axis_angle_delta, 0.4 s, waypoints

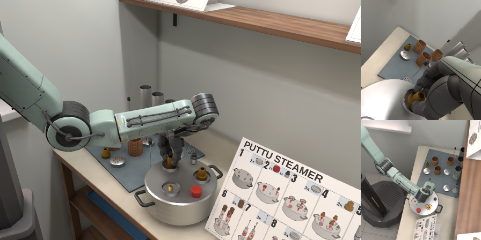R 135 -521 138, -1 0 -100, 98 19 -1, 18, tips 19 38 149, 31 74 150, 8 75 150, -13 48 79. Base. Camera -641 -213 752, 80 -35 -49, -38 -92 3

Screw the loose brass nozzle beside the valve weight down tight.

position: 0.1 0.2 0.0; rotation: 0.00 0.00 -1.00 33.1; gripper: 0.0; thumb: 0.2 2.1 -0.7; index: -0.2 -1.1 -0.4; middle: 0.0 -1.0 -0.4; ring: 0.0 0.0 -0.4
base: 0.0 0.0 -0.1
